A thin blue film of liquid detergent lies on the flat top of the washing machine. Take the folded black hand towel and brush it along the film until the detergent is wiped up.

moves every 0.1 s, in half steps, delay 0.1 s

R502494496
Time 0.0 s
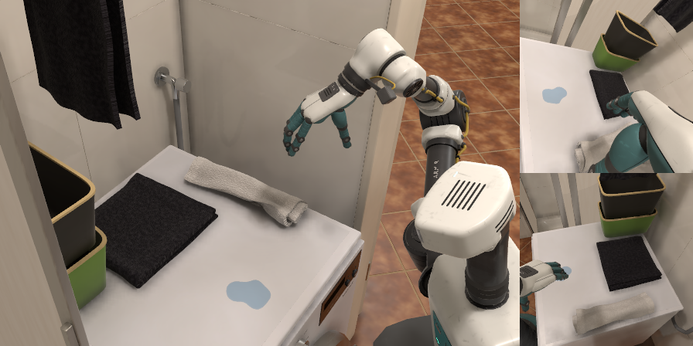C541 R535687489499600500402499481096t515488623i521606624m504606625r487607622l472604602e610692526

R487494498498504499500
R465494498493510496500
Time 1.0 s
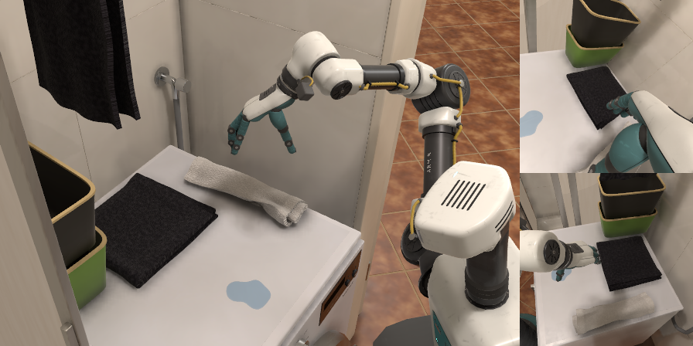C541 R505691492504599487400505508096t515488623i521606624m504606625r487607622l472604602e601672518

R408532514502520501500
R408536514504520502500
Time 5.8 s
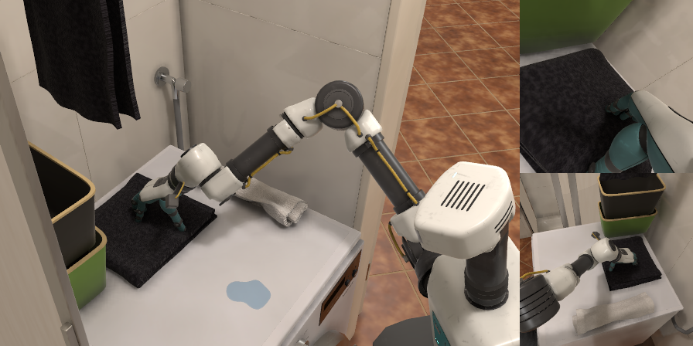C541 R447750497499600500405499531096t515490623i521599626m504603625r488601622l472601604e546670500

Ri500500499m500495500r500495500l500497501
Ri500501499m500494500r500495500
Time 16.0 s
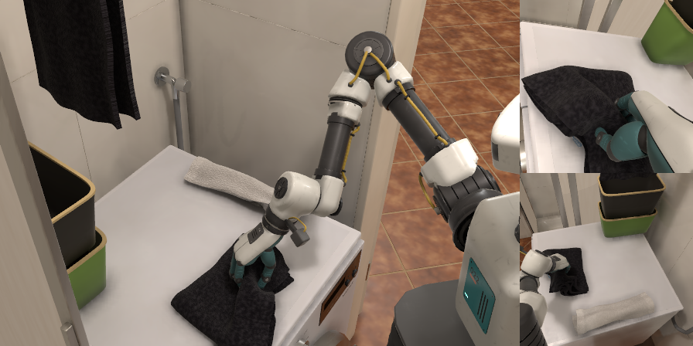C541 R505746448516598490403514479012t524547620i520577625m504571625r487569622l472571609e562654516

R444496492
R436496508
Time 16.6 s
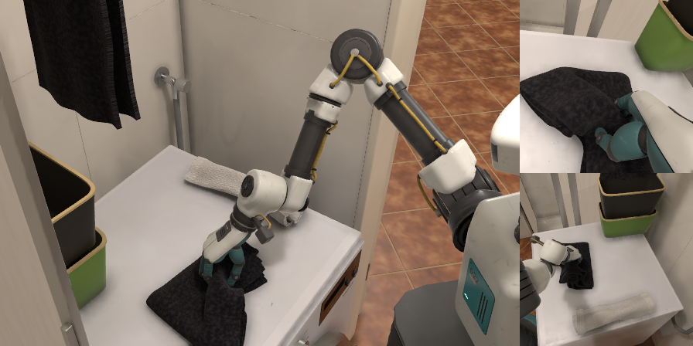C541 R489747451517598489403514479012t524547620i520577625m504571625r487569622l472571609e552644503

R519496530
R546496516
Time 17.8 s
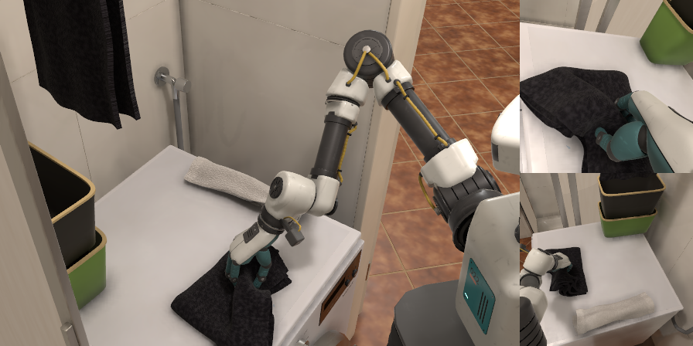C541 R502747450516598490403514481012t524547620i520577625m504571625r487569622l472571609e561652515

R424496540504516504500
R429496547505518507500
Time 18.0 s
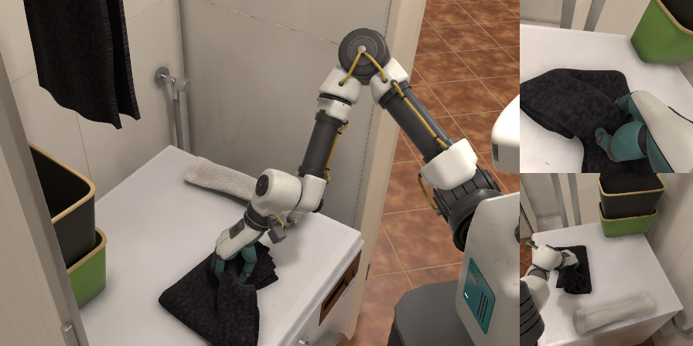C541 R494747453515598490402513486012t523547620i520577625m504572626r487569622l472571609e557648510

R434496554505518507500
R440496557506516505500
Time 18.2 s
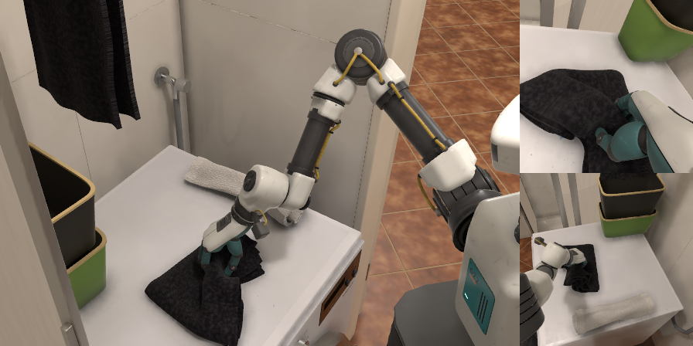C541 R487747458512599491401511492012t523547620i520577625m504572626r487569622l472571609e555647508

R441496560506516505500
R441496560506518505500
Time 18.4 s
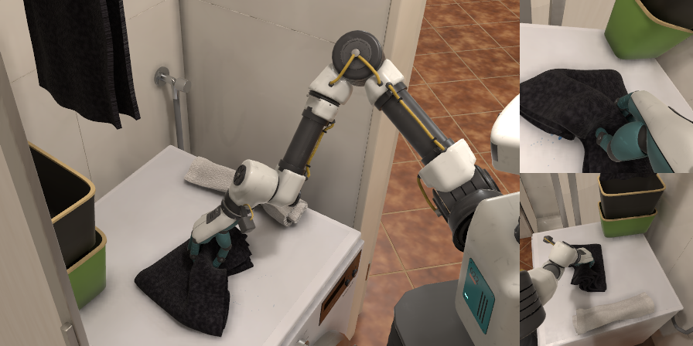C541 R481747464510599492401510498012t522547620i520577625m504572626r487569622l472571609e554647507

R441496560504518504500
R441496560506518505500
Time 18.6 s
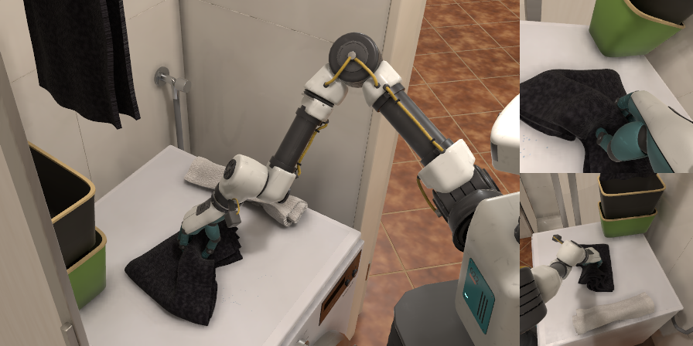C541 R474747471509599493400509504012t522547620i520577625m504572626r487570622l472571609e552648506

R439494559506516505500
R439494559506516505500
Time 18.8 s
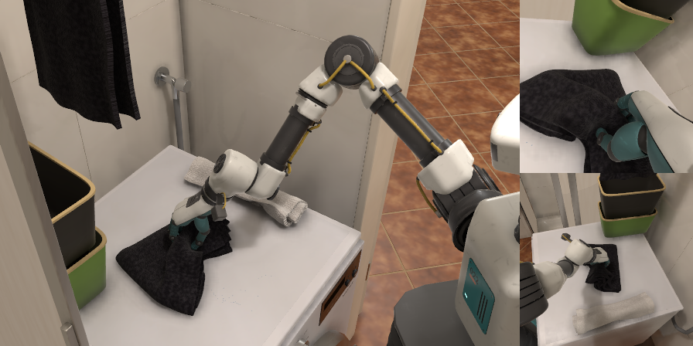C541 R468747477507600494401507510012t522547620i520577625m504572626r487570622l472571609e550648504

R441494560505518507500
R441496560505518507500
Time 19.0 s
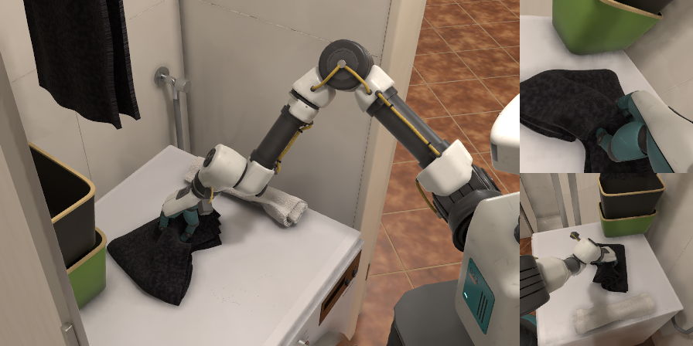C541 R462746483505600496401506515012t521548620i520577625m504572626r487570622l472571609e547648501

R441496560506518505500
R447494552506516505500
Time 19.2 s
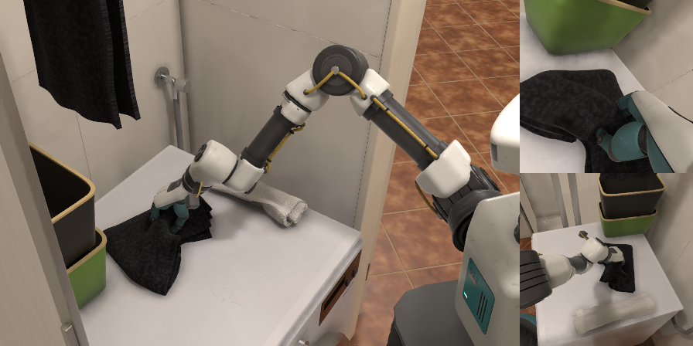C541 R456746489503600497402504521013t521548620i520577625m504573626r487570622l472571609e545649499

R457494541506518505500
R474494525504514504500
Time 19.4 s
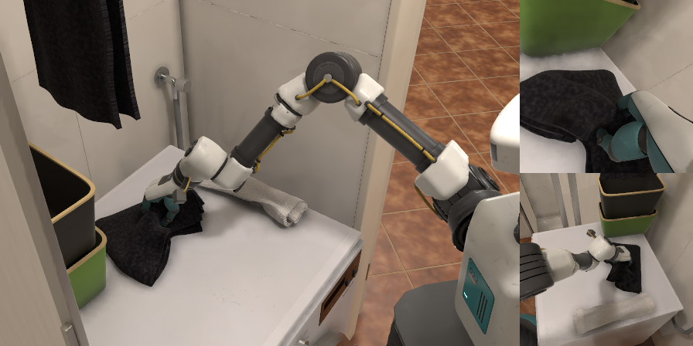C541 R450746494502600499404502527013t521548619i520577625m504573626r487570622l472571609e541651496

hold
R499494502
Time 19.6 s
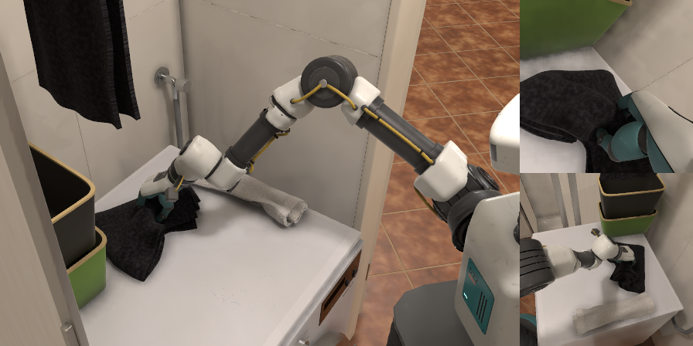C541 R448746497501600500405501531013t521548619i520577625m504573626r487570622l472571609e539652494

hold
hold
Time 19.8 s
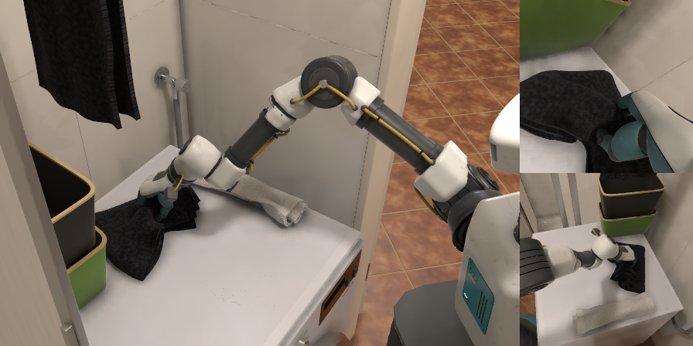C541 R448746497500600500405501531013t521548619i520577625m504573626r487570622l472571609e539652494

hold
hold
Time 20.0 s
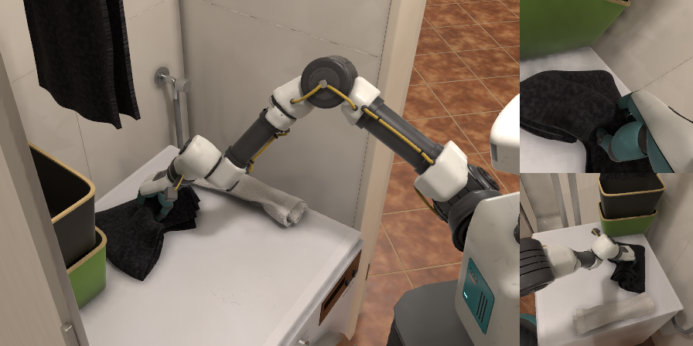C541 R447746497500600500405501531013t521548619i520577625m504573626r487570622l472571609e539652494

R504496497
R505494498
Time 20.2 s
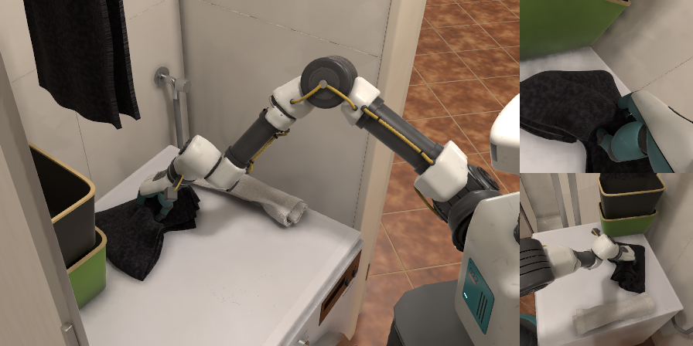C541 R447746497500600500405500531013t521548619i520577625m504573626r487570622l472571609e539652494

hold
hold
